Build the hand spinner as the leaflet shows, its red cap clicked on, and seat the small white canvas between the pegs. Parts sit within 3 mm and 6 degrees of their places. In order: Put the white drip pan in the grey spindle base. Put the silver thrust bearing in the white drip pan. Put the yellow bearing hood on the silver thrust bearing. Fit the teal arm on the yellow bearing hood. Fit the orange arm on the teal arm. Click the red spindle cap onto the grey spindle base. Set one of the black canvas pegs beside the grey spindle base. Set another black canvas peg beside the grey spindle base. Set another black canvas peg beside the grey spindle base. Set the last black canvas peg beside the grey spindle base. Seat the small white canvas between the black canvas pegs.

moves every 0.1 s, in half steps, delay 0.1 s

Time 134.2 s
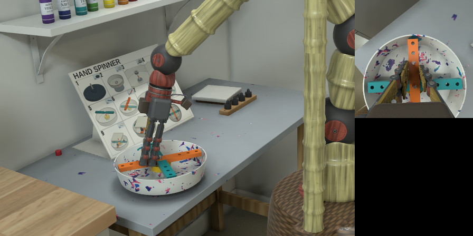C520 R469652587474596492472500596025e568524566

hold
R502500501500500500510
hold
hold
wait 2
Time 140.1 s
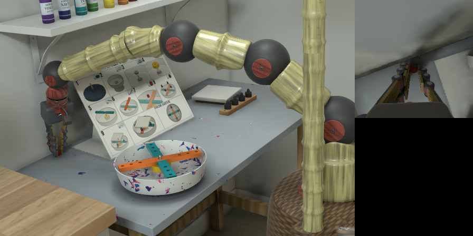C520 R392666647482595526582500557018e500573594

R505478498500496500500
R510460491501492498500
R522460474503482497500
R535478457507472494500
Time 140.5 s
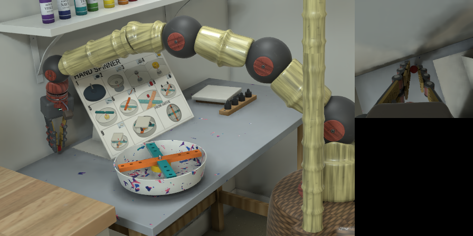C520 R393661646482595525580499561018e501570593

R551482444506468496500
R564478436503468497500
R576474434501472498500
R581472436497480501500
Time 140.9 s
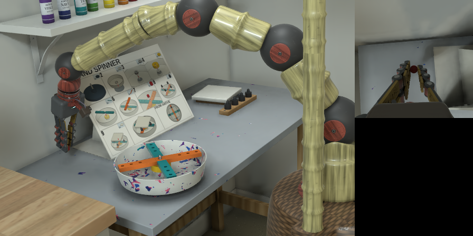C520 R406656632477594524561495579018e515551584

R586470440495488502500
R589470443492494504500
R591470444490500503500
R592470447491504501500
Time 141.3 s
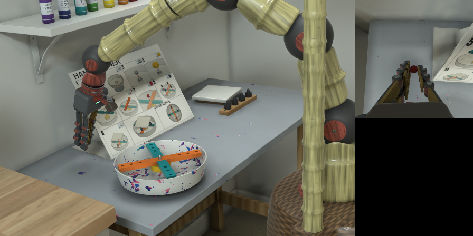C520 R423651621473594520557499582018e529540579

R592470447494506500500
R594474447494508500500
R595478450496510499500
R595482450497510497500
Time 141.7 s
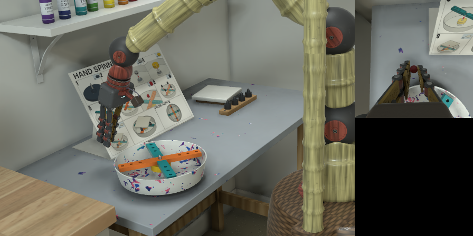C520 R445644608472594518561503579018e552527570

R596488448498512495500
R596496448500514496500
R593504451501514496500
R587506455501514496500
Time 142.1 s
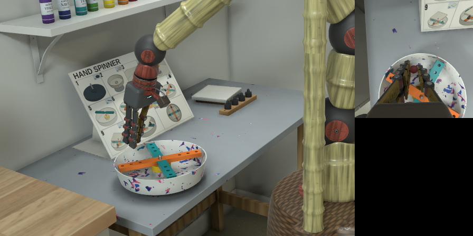C520 R465643597475595520567502574018e569522563

R568508466500512496500
R547506477500508496500
R524504487
R508502496500502500500
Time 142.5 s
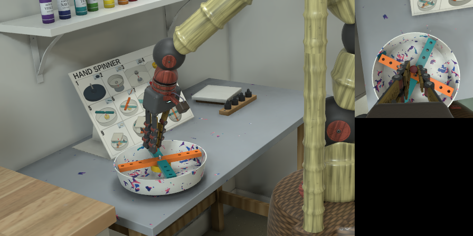C520 R475644592478595522572500570018e576521561

R502500501
Re496514500
hold
hold
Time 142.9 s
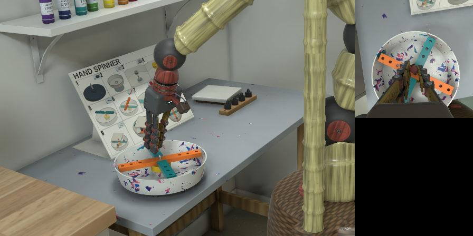C520 R475644592478595522572500569018e577522561

R514502492
R523504483
R520506486
R511508493
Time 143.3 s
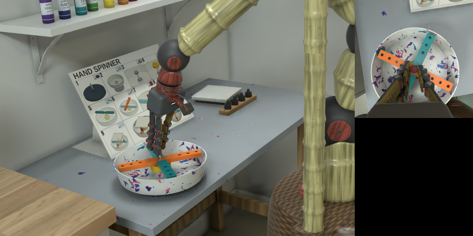C520 R478645590478595523572500569018e580522560

R505512498
R503514499
R503516499
R503514499
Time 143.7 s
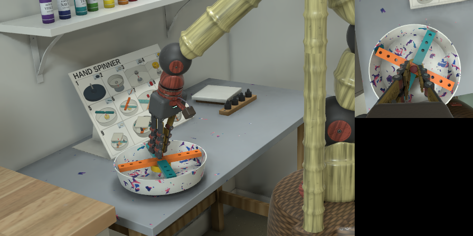C520 R479647589478595523572500569018e579522560

R503514499
hold
hold
hold
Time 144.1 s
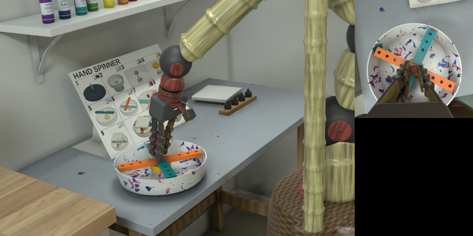C520 R479648589478595523572500569018e578522560

R503508499
R503510499
R503512499
hold
hold
R503514499
R503516499
R503518499
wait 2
R503520499
R503522499
R503524499
